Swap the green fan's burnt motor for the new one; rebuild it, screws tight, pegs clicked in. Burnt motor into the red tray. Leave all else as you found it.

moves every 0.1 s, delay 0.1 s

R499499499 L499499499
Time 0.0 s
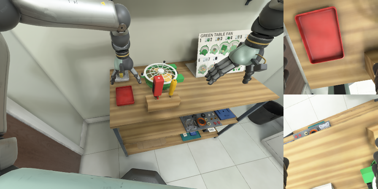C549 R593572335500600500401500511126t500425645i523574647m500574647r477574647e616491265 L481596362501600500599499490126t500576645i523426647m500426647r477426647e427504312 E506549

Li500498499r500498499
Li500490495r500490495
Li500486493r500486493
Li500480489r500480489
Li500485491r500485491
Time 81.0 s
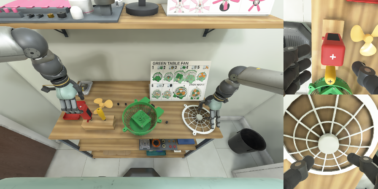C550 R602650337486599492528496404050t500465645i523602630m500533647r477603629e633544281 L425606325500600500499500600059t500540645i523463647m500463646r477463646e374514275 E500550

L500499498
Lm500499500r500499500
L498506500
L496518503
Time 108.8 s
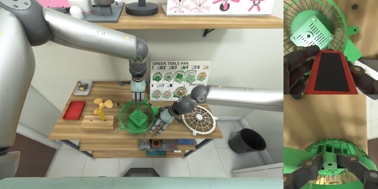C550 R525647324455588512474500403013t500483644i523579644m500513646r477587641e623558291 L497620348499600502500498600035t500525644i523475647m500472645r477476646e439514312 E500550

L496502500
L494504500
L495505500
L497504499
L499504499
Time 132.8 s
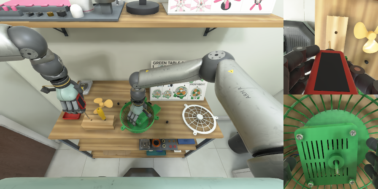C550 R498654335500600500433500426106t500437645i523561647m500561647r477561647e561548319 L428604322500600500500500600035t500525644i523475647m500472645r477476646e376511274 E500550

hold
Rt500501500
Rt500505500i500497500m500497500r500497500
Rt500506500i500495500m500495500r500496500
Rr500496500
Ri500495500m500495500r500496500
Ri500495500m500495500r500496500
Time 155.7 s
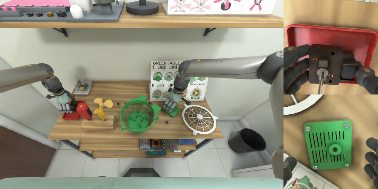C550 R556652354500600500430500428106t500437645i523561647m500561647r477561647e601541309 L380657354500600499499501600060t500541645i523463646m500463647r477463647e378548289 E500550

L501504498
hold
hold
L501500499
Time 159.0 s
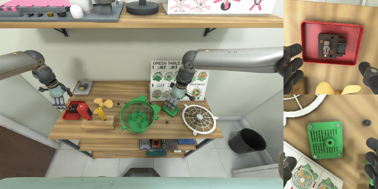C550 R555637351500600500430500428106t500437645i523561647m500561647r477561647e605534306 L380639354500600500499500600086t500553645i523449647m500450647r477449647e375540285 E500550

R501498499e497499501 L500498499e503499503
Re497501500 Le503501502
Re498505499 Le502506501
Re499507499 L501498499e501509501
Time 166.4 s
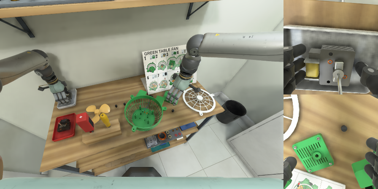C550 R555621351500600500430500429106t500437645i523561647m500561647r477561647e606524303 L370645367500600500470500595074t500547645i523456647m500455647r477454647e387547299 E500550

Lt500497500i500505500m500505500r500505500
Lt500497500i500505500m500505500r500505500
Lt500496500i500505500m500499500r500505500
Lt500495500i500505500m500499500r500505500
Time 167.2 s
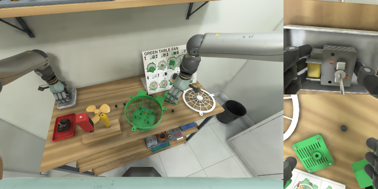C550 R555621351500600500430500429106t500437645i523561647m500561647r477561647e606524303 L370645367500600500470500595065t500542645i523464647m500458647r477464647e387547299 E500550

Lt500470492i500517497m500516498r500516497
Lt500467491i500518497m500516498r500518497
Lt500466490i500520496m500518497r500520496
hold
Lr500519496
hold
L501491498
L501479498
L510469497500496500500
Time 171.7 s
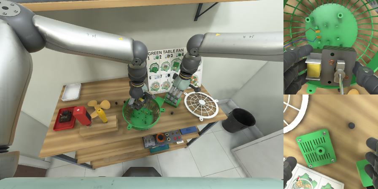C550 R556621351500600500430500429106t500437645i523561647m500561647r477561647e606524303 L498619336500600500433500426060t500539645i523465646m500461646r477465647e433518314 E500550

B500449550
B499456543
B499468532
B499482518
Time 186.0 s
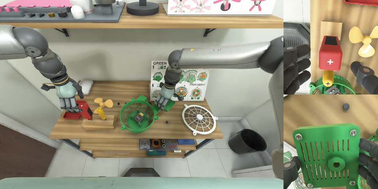C550 R534635348500600500430500428083t500446645i523547646m500547646r477547646e591532313 L423606327500600500500500600061t500540645i523461646m500461646r477461646e376511275 E500550

R448499481500498500500e463503512
R448499481e460505511
R449500481500499501500e459505509
R450502481e458506507
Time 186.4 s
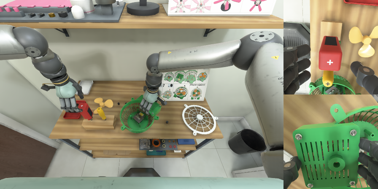C550 R511635340500600500432500427083t500446645i523547646m500547646r477547646e574534317 L423606327500600500500500600061t500540645i523461646m500461646r477461646e376511275 E500550

R459504485500499501500e462505504
R469505489e471506502
R484503493e483505501
Re496505501
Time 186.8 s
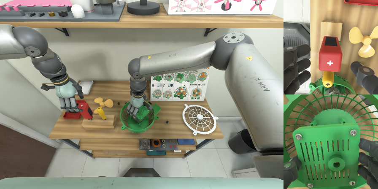C550 R497636335500600500433500426083t500446645i523547646m500547646r477547646e564535318 L424606327500600500500500600061t500540645i523461646m500461646r477461646e377511275 E500550

R502500499
hold
R502500499
R504507500
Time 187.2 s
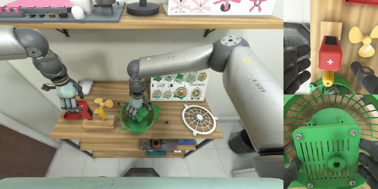C550 R497638335499600500433500426083t500446645i523547646m500547646r477547646e563537319 L423607327500600500500500600061t500540645i523461646m500461646r477461646e376511275 E500550

R506515501
R505523500
R503527499
R502524499
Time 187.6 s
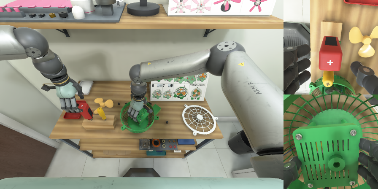C550 R499647336500600500433500426083t500446645i523547646m500547646r477547646e563543319 L423607327500600500500500600061t500540645i523461646m500461646r477461646e376511275 E500550

R501517499
R500508499
hold
hold
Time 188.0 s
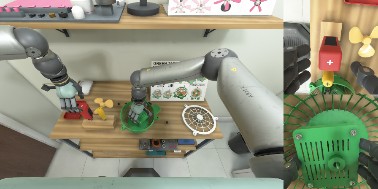C550 R499652336500600500433500426083t500446645i523547646m500547646r477547646e562546319 L423607327500600500500500600061t500540645i523461646m500461646r477461646e376511275 E500550

hold
hold
hold
R502499499
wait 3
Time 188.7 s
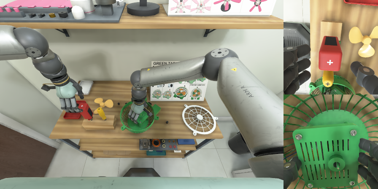C550 R499652336500600500433500426083t500446645i523547646m500547646r477547646e562546319 L423607327500600500500500600061t500540645i523461646m500461646r477461646e376511275 E500550

R500501499501500501500
R499503499
R499502498
hold
L501499499
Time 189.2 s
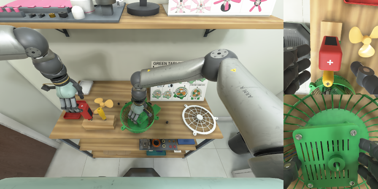C550 R498653336499600501433500426083t500446645i523547646m500547646r477547646e562546319 L423607327500600500500500600061t500540645i523461646m500461646r477461646e376511275 E500550

R501499499
hold
R501500499
R501501499
R501502499
hold
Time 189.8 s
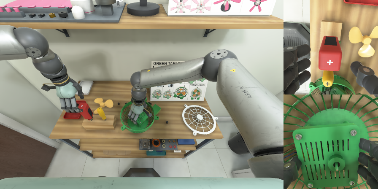C550 R498653336499600501433500426083t500446645i523547646m500547646r477547646e562547319 L423607327500600500500500600061t500540645i523461646m500461646r477461646e376511275 E500550

R501500499
R501500499
R501501499
R501501499
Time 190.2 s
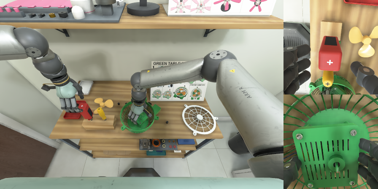C550 R498654336499600501433500426083t500446645i523547646m500547646r477547646e562547319 L423607327500600500500500600061t500540645i523461646m500461646r477461646e376511275 E500550

hold
R500500499
R500501499
R501501499
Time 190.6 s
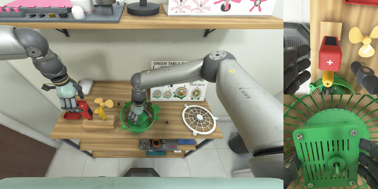C550 R498655336499600501433500426083t500446645i523547647m500547646r477547646e562548319 L423607327500600500500500600061t500540645i523461646m500461646r477461646e376511275 E500550

hold
R501500499
R501501499
R501501499
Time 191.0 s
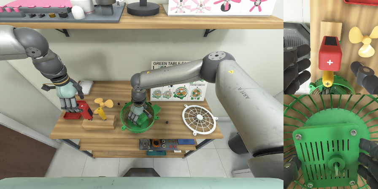C550 R498655336499600501433500426083t500446645i523547646m500547646r477547646e562548319 L423607327500600500500500600061t500540645i523461646m500461646r477461646e376511275 E500550

R501501499
R501501499
hold
hold
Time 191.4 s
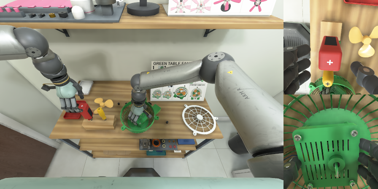C550 R498656336499600501433500426083t500446645i523547646m500547646r477547646e562549319 L423607327500600500500500600061t500540645i523461646m500461646r477461646e376511275 E500550

R501500499t500513500i500493500m500493500r500493500
Rt500501500i500500501m500500501r500500501
Rt500499500i500501500m500501500r500501500
hold
Ri500501500m500501500r500501500
R501500499t500499500i500501500m500501500r500501500
Rt500496500i500505500m500505500r500505500
Rt500493500i500508500m500508500r500508500
Rt500492500i500510500m500510500r500510500
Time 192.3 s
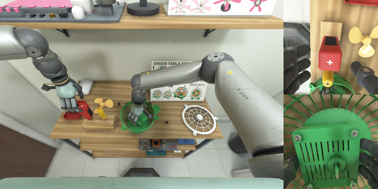C550 R498657336499600501433500426092t500442645i523552647m500552647r477552647e562549319 L423607327500600500500500600061t500540645i523461646m500461646r477461646e376511275 E500550

Rt500495500i500508500m500508500r500508500
Rt500498500
hold
hold
hold
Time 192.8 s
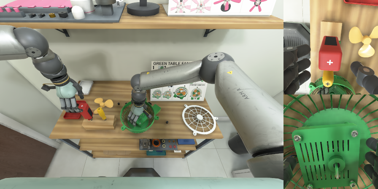C550 R498657336499600501433500426106t500437645i523561647m500561647r477561647e562549319 L423607327500600500500500600061t500540645i523461646m500461646r477461646e376511275 E500550

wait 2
R501489499t500501500e499490500 L502513499500499500500
R501477499 L503528499e500518512
R501466500 L503540499500499500500e497528515
R501462499 L502546499e497534516
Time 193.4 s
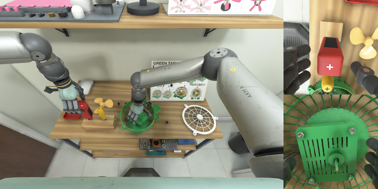C550 R498650336499600501433500426106t500438645i523561647m500561647r477561647e563542319 L424614327500600500499500600061t500540645i523461646m500461646r477461646e376517279 E500550

R501467499 L501544499e498532514
R501478499 L501536499e499526510
R501489498 L501525498e500521507
L501516499e499515504
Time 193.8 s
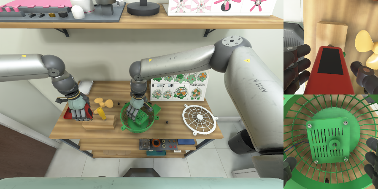C550 R498638336499600501433500426106t500438645i523561647m500561647r477561647e564536318 L424632327500600499498501600061t500540645i523461646m500461646r477461646e375529283 E500550

R501499499 L501507499
L501502499
hold
hold
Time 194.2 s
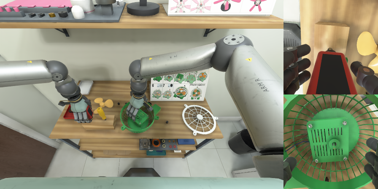C550 R498638336499600501433500426106t500438645i523561647m500561647r477561647e564536319 L424635328500600500498500600061t500540645i523461646m500461646r477461646e375531283 E500550

hold
hold
hold
Lt500499500
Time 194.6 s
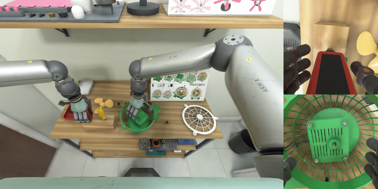C550 R498638336499600501433500426106t500438645i523561647m500561647r477561647e564536319 L424635328500600500498500600061t500540645i523461646m500461646r477461646e375531283 E500550

Lt500496500i500504500m500504500r500504500
Lt500495500i500505500m500505500r500505500
Lt500495500i500505500r500505500
Lt500495500i500505500m500505500r500505500
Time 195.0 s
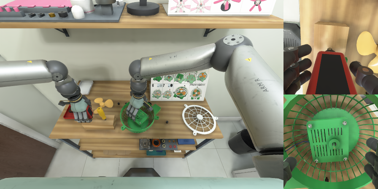C550 R498638336499600501433500426106t500438645i523561647m500561647r477561647e564536319 L424635328500600500498500600055t500537645i523465647m500465646r477464646e375531283 E500550

Lt500495500i500505500m500505500r500505500
Lt500495500i500505500m500505500r500505500
Lt500495500i500505500m500505500r500505500
Lt500495500i500505500m500505500r500505500
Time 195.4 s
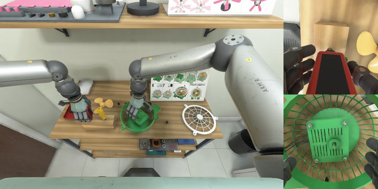C550 R498638336499600501433500426106t500438645i523561647m500561647r477561647e564536319 L424635328500600500498500600044t500532645i523470647m500470646r477470647e375531283 E500550

Lt500495500i500505500m500501500r500505500
Lt500495500i500505500m500499500r500499500
Lt500501500i500505500r500499500
Lt500499500i500501500m500501500r500501500
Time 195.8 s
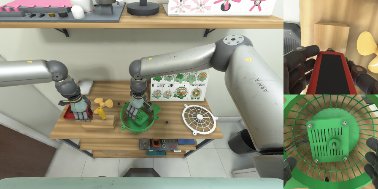C550 R498638336499600501433500426106t500438645i523561647m500561647r477561647e564536319 L424635328500600500498500600040t500528645i523475647m500470647r477471647e375531283 E500550

R501499499 Lt500480493i500509497m500511497r500513497
Lt500464483i500518493m500520494r500522493
Lt500456474i500525490m500525491r500527490
Lm500525492r500525491
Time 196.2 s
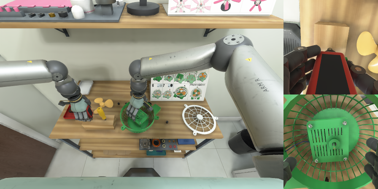C550 R498638336499600501433500426106t500438645i523561647m500561647r477561647e564536319 L424635328500600500498500600036t500526644i523477646m500472646r477474646e375531283 E500550

Lm500525492r500526491
hold
hold
hold
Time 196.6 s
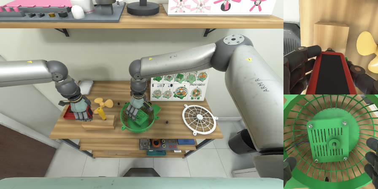C550 R498638336499600501433500426106t500438645i523561647m500561647r477561647e564536319 L424635328500600500498500600035t500526644i523477646m500473646r477474646e375531283 E500550

hold
hold
hold
Rt500499500i500502500r500502500
